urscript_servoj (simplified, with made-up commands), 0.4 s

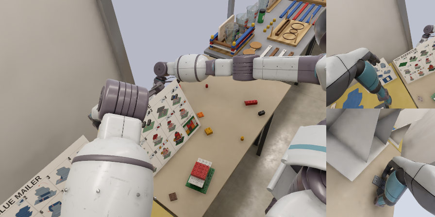R joints 73 17 -61 38 95 -69 -91, 843 -102 0, 9 1 -100, -10 99 0, 26, tips 24 26 133, 25 90 134, 8 54 93. L joints 105 80 -66 134 78 -86 53, 520 328 506, 0 0 -100, -100 0 0, 119, tips 22 14 152, 30 -130 154, 6 -130 154. Torso joints 534. Base. Camera 110 517 1052, 50 -46 -74, -76 -64 -12
right: servoj([1.2750, 0.2900, -1.0651, 0.6686, 1.6607, -1.1997, -1.5954])
right: rq_move(199)
right: set_thumb([0.024, 0.026, 0.133])
right: set_index([0.025, 0.090, 0.134])
right: set_middle([0.008, 0.054, 0.093])
left: servoj([1.8390, 1.4025, -1.1495, 2.3371, 1.3547, -1.4935, 0.9182])
left: rq_move(0)
left: set_thumb([0.022, 0.014, 0.152])
left: set_index([0.030, -0.130, 0.154])
left: set_middle([0.006, -0.130, 0.154])
set_torso([0.534])
set_base([0.000, 0.000, 0.0000])

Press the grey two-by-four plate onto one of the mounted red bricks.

right: servoj([1.2754, 0.2893, -1.0655, 0.6671, 1.6598, -1.1993, -1.5966])
right: rq_move(216)
right: set_thumb([0.024, 0.031, 0.133])
right: set_index([0.026, 0.083, 0.135])
right: set_middle([0.008, 0.055, 0.093])
left: servoj([1.8396, 1.4013, -1.1492, 2.3364, 1.3547, -1.4944, 0.9184])
